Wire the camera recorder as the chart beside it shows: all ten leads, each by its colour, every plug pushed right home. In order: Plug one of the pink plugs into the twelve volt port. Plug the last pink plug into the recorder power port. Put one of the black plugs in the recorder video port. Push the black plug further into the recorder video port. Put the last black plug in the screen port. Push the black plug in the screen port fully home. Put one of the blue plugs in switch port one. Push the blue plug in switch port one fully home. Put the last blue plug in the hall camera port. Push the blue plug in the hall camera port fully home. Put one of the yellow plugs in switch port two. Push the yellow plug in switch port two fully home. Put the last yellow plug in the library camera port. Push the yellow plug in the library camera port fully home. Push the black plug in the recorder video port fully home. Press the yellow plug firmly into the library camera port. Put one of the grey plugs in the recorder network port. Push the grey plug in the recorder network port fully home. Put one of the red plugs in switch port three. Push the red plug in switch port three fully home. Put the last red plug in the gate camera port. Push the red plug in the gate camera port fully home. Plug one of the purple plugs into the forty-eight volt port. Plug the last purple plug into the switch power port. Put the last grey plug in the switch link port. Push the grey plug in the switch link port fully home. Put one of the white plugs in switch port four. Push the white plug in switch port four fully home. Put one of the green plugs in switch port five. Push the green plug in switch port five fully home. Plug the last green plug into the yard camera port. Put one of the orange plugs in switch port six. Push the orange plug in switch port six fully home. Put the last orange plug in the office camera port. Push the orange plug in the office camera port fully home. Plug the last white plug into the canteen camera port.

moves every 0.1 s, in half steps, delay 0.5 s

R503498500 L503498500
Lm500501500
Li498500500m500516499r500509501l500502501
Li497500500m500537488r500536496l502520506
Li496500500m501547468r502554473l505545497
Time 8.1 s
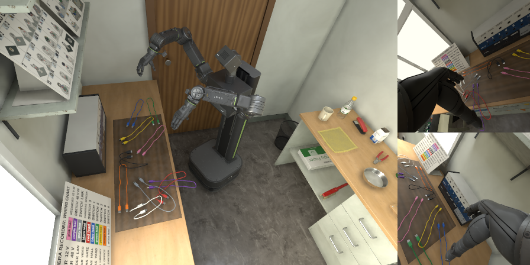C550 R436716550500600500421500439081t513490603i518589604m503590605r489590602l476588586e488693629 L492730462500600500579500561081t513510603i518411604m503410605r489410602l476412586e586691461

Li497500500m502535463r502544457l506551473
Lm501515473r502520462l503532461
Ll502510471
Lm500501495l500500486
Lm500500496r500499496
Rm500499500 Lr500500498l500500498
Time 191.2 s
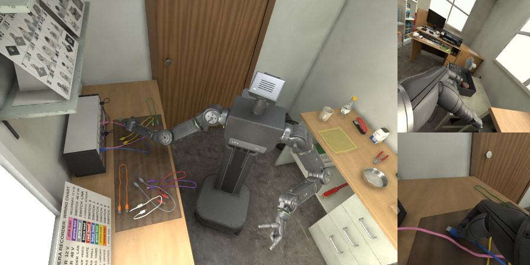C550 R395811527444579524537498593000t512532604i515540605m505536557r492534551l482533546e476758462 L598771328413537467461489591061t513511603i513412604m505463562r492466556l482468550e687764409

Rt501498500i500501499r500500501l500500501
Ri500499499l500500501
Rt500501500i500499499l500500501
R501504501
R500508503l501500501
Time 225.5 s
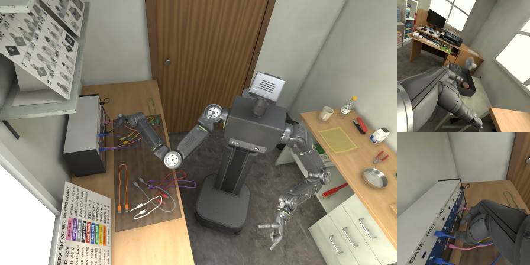C550 R398757473429566476480514597007t513526604i513553605m506537562r492534555l482533550e488749414 L598771328413537467461489591061t513511603i513412604m505463562r492466556l482468550e687764409

R557598595508476500500t500504500i501495499
R556598593508476500500t500505500
R553598594508476500500t500503500i500499500
R544594588508476500500t500505498i500494498r500500499
R519582571508478500500i501493498m500499498r500500498l500500498
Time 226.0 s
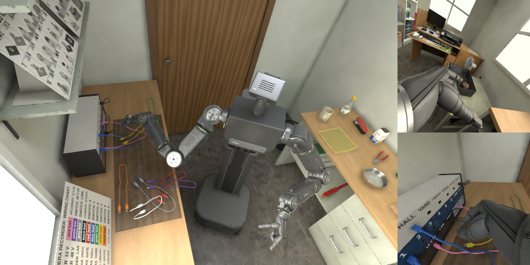C550 R406772487434568468464509593000t513532604i514546606m506537562r492534555l482533550e492763426 L598771328413537467461489591061t513511603i513412604m505463562r492466556l482468550e687764409

R490570550508478500500t500505498m500500497r500500497
R460560523507482501500m500500497
R442554504507484501500m500500497r500501498l500501498
R446554494
R461556492503494500500r500501499
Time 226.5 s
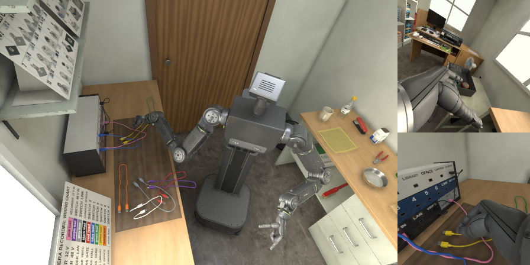C550 R415791504440570461448504585000t513534604i514543605m506537562r492534554l482533549e499776444 L599771328413537467461489591061t513511603i513412604m505463562r492466556l482468550e687764409

R478550494t501505498
R491538498
R499522499i501496498
R500512500
Rt500504499
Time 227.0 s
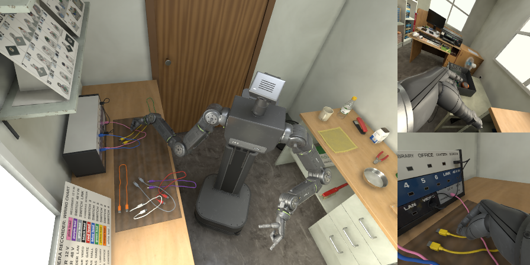C550 R407802506444571458440500580000t512534604i514542605m506537558r492535552l482534546e498777453 L598771328413537467461489591061t513511603i513412604m505463562r492466556l482468550e687764409

hold
R501498501i500496499
hold
hold
hold
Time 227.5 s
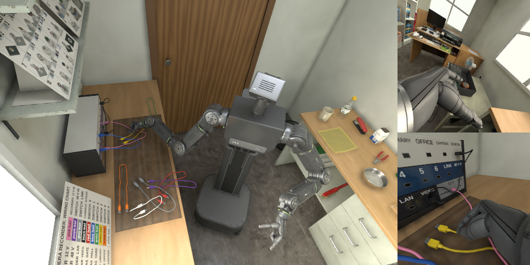C550 R405809505445572458439500580000t513534604i515543605m506537558r492535551l482534546e498777455 L598771328413537467461489591061t513511603i513412604m505463562r492466556l482468550e687764409

R498500493
R496500483500498500500
R493500466
R490500454503498500500
R487504445503498500500
R484506443503496500500
R485512451
R485516463
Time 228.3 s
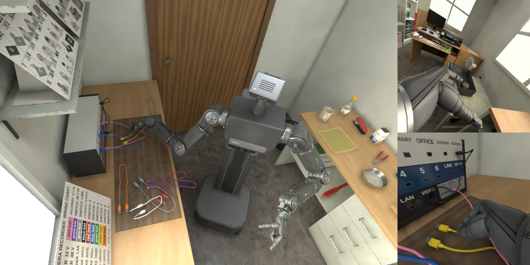C550 R405809504445572458439500579000t512534604i514543605m506537558r492535551l482534546e498777455 L598771328413537467461489591061t513511603i513412604m505463562r492466556l482468550e687764409

R489516477
R492512488500500500500i501497499
R496508496t500499499i500502500m500500501r500500501l501499501
Rt500490500i499511501m500500503r500499502l501499502
Rt500485500i499517500m500500505r500498503l500499502
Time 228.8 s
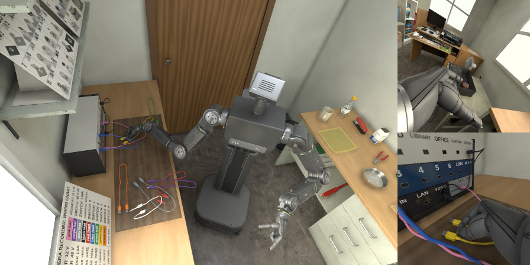C550 R402810494446573458438499578000t512534604i514543605m506537558r492535551l482534546e499776449 L598771328413537467461489591061t513511603i513412604m505463562r492466556l482468550e687764409

Ri499515500r500499503l500499502
hold
Ri499503500l500500501
hold
hold
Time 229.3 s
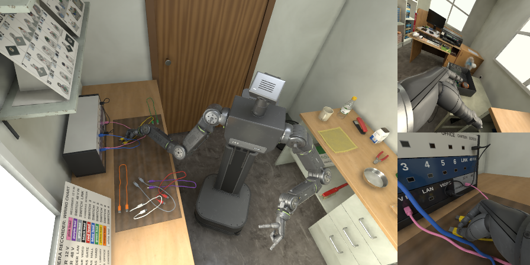C550 R400813491446573458438499578001t512529604i514549606m506537560r492534553l482533548e498776448 L598771328413537467461489591061t513511603i513412604m505463562r492466556l482468550e687764409

R501502501i500499500
R500508500t500501500
R500516500
R499522499
R499520499
R499516499
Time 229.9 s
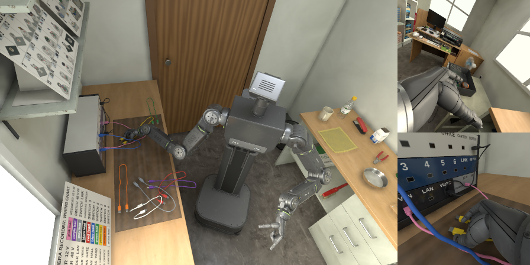C550 R400813491446573458438499578018t512518604i513560606m506537563r492533555l482533550e498776448 L598771328413537467461489591061t513511603i513412604m505463562r492466556l482468550e687764409

R500510500
hold
hold
Rt500502500i500496499
Rt500504501i500494500
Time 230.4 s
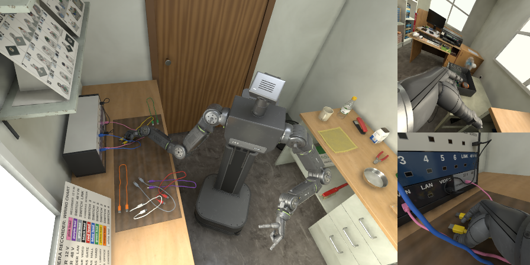C550 R400816491446573458438499578016t513519604i513560606m506537563r492533555l482533550e498776449 L598771328413537467461489591061t513511603i513412604m505463562r492466556l482468550e687764409

Rt500504500
Rt500504500i500496500
Rt500505500i501494500
Ri501494500
Rt500504500i501494500
Rt500501499i500498499
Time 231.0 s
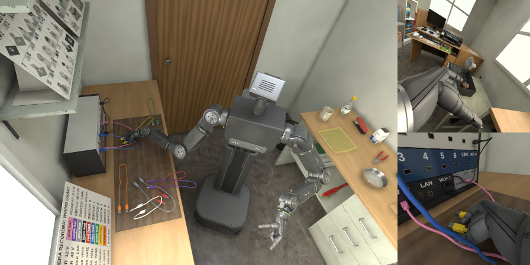C550 R399817491446573458438499578012t513522605i513556605m506537563r492533555l482533550e498776449 L598771328413537467461489591061t513511603i513412604m505463562r492466556l482468550e687764409

Rt500506498i500494498m500500499
Rt500510497i501490496m500500497r500500498l500501498
Rt501514496i502486495l501500498
Rm500500497r500500497l501500498
Rm500500497l501500498
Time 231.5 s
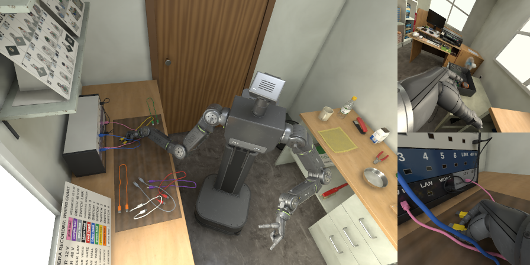C550 R399817491446573458438499578005t513526605i514550606m506537563r492533555l482533550e498776449 L598771328413537467461489591061t513511603i513412604m505463562r492466556l482468550e687764409

Rr500500498
Rm500500497r500500498l500500498
hold
Rm500500497r500500498l500500498
R501496501t502520493i503482492r500501498
R501492501t503525489i505476488m500500498l500501499
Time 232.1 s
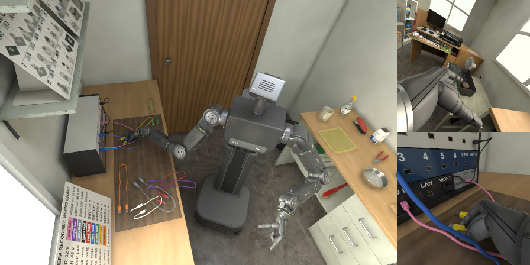C550 R399817491446573458438499578003t513527604i513548605m506537557r492533551l483533546e498776449 L598771328413537467461489591061t513511603i513412604m505463562r492466556l482468550e687764409

R501480501t503525489m500501498r499501498l500501499
R501462501e491492483
R506442503r500501499l500501499
R510424504
R527418508500502500500
R552424514500504500500
R579440520500506500500t505525490i505475488r499501499
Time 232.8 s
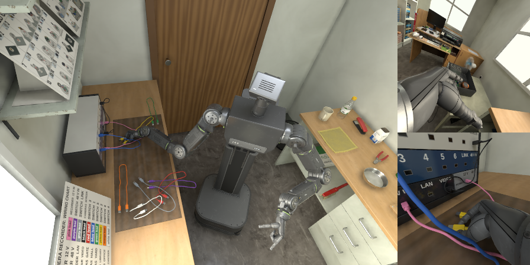C550 R399816491446573458438499578002t510528604i514548605m506538553r492534548l482534544e498776448 L598771328413537467461489591061t513511603i513412604m505463562r492466556l482468550e687764409

R603454523501508499500
R601458513500512497500
R582450496500514497500
R545436468500518497500e509476427
R508418443500520497500
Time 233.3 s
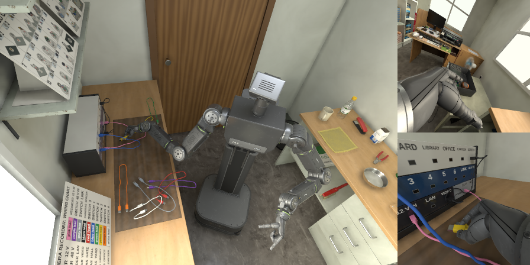C550 R403803492446573458438499579002t510528604i513548605m506538553r492535548l482535543e498775443 L598771328413537467461489591061t513511603i513412604m505463562r492466556l482468550e687764409

R480404423500524497500
R466394413500526497500
R460392410500528497500
R459392412501528496500
R460408421501526499500
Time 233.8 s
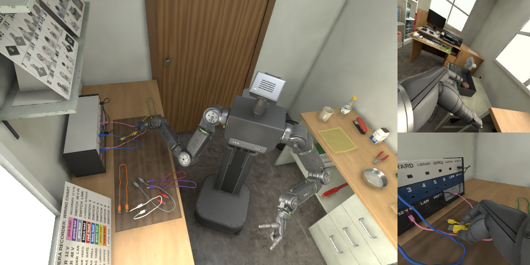C550 R420791492443574464446499584002t509528604i513548606m506538553r491536547l482535543e505774431 L599771328413537467461489591061t513511603i513412604m505463562r492466556l482468550e687764409

R460434434501524499500t507525489
R456474450501522499500
R449518464501516499500
R441554476501510499500
R437578483
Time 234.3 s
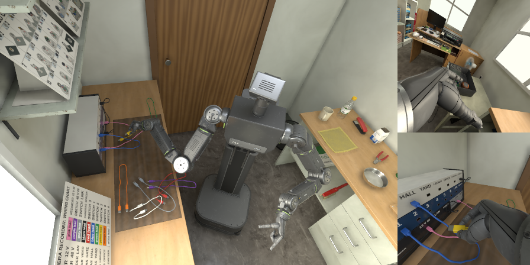C550 R413771474439576475463500593002t509528604i513548606m506538553r491536547l482535543e499756411 L598771328413537467461489591061t513511603i513412604m505463562r492466556l482468550e687764409

R434588486
R436588491
R439580496499500501500
R446564506
R457546512
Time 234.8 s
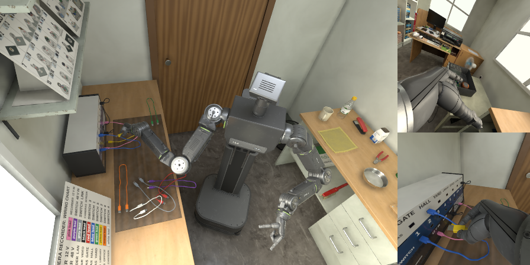C550 R404769466438577483474500597002t509528604i513548606m506538553r491536547l482535543e497749406 L599771328413537467461489591061t513511603i513412604m505463562r492466556l482468550e687764409

R470528516
R482516514
hold
hold
hold
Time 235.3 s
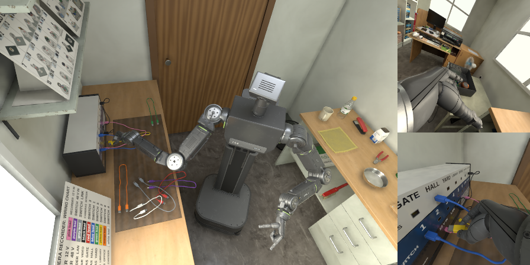C550 R391785464438577484475500597002t509528604i513548606m506538553r491536547l482535543e491752413 L598771328413537467461489591061t513511603i513412604m505463562r492466556l482468550e687764409

hold
hold
hold
hold
R497498503497506500500
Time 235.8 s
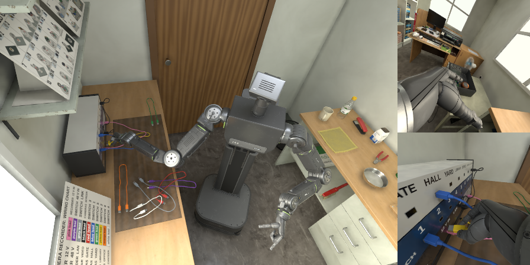C550 R387789466437576484475500597002t509528604i513548606m506538553r491536547l482535543e488752417 L598771328413537467461489591061t513511603i513412604m505463562r492466556l482468550e687764409

R494498503493512499500
R486498504486522498500
R480498504481530497500
R476496506483532498500
R476496506484528499500
R480496504490520499500
R487496502
R493498499497504500500
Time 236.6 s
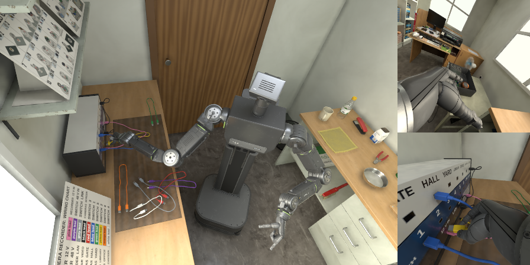C550 R386789466437576485480503598002t509528604i513548606m506538553r491536547l482535543e486750417 L598771328413537467461489591061t513511603i513412604m505463562r492466556l482468550e687764409

hold
hold
R501498501
hold
hold
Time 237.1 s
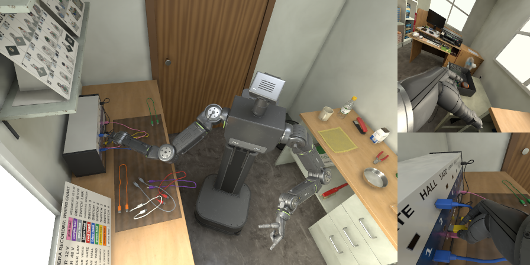C550 R381789467435576489497513599002t509528604i513548606m506538553r491536547l482535543e480745420 L598771328413537467461489591061t513511603i513412604m505463562r492466556l482468550e687764409

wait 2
R500496500
R497496500501502501500
R496496499
R493498499
R493498499
R493498499
R494498497
